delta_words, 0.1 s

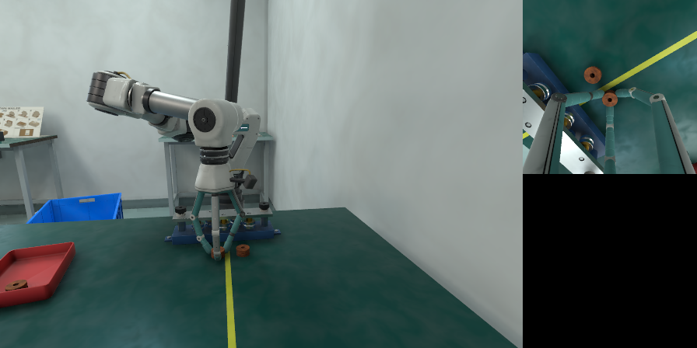R -97 317 575, -1 100 1, -80 0 -60, 25, tips 0 -19 199, 17 9 199, -16 9 199. Base. Camera 329, 0 24 97, 100 0 0

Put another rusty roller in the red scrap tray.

R right 0 close 15t500510497i486493495m514492495
